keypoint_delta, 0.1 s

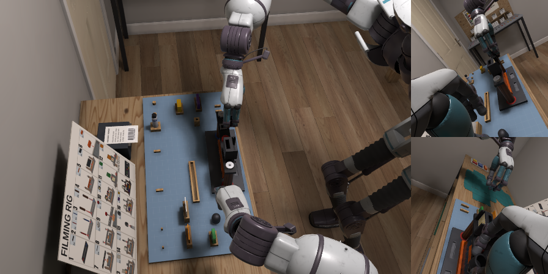R 100 991 836, -1 100 -5, -19 -5 -98, 18, tips 22 37 153, 33 76 154, 9 76 155. L 78 978 488, -7 98 19, 33 21 -92, 32, tips 21 -31 153, 34 -84 155, 9 -84 154. Base. Camera 1167, 1 79 61, 100 -1 0

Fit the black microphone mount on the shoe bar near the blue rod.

R503506500491498486496500515t501515496i499494498m500492497 L500500500t500500500i500500500m500501500 B500500500
